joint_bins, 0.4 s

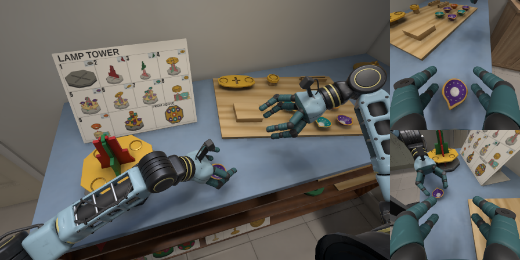R joints 2 47 23 103 104 -99 27, 424 -325 959, 21 79 -57, 97 -26 0, 64, tips 19 -40 131, 19 40 131, -19 40 131, -19 -40 131. L joints 38 17 -69 109 41 -49 91, 382 -171 859, 21 -79 -57, -97 -26 0, 64, tips 19 40 131, 19 -40 131, -19 -40 131, -19 40 131. Torso joints 650. Base. Head -15 49. Camera 127 -22 1347, 63 -17 -76, -27 -96 0

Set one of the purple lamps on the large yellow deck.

128 128 128 128 128 128 128 145 128 128 128 128 128 128 128 128 128 128 128 128 128 129 129 128 129 128 127 147 128 128 128 128 128 128 128 128 128 128 128 128 128 128 128 128 128 128
